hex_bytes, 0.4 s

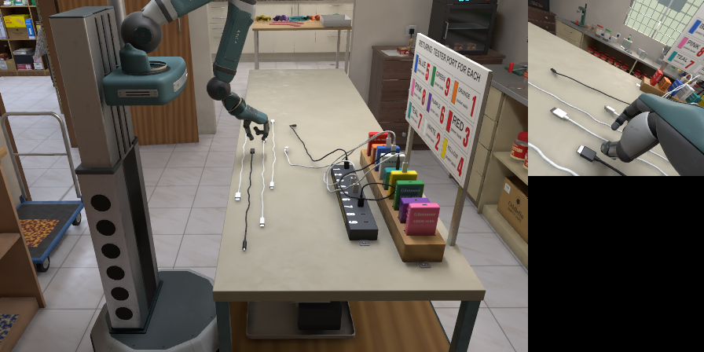R -30 571 1426, 2 96 29, 100 0 -7, 14, tips 15 26 125, 15 67 126, 6 44 74. Base. Camera 639, -1 45 89, 100 1 0

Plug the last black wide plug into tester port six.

7D77519F68237FF7A1DB2800800800800800800800800800800800800
